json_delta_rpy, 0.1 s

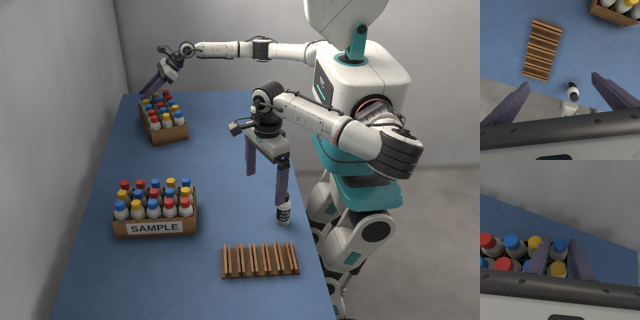R 753 -420 115, 73 18 -66, 24 -97 0, 36. L 360 300 214, 0 0 -100, 42 -91 0, 128. Base. Camera 501 1133 919, -7 -80 -60, -100 9 0

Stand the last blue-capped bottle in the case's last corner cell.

{"right": {"grip": 0.32}}
